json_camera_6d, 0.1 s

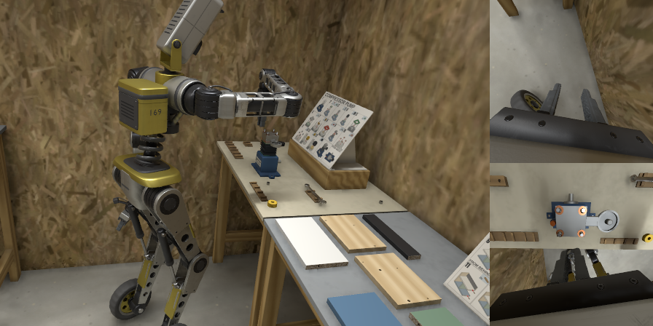R 73 -177 1618, -12 92 36, 49 37 -79, 12. L -622 317 1831, -53 73 43, 21 -38 90, 40. Base. Camera 1448, 11 -92 -36
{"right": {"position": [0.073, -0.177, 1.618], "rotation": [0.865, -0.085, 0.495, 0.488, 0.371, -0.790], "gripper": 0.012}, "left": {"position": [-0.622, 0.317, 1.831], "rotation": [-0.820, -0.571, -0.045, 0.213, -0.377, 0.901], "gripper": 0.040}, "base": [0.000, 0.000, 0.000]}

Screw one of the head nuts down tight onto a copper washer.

{"right": {"position": [0.085, -0.191, 1.629], "rotation": [0.571, -0.240, 0.785, 0.814, 0.289, -0.504], "gripper": 0.000}, "left": {"position": [-0.622, 0.317, 1.831], "rotation": [-0.820, -0.571, -0.045, 0.213, -0.378, 0.901], "gripper": 0.040}, "base": [0.000, 0.000, 0.000]}
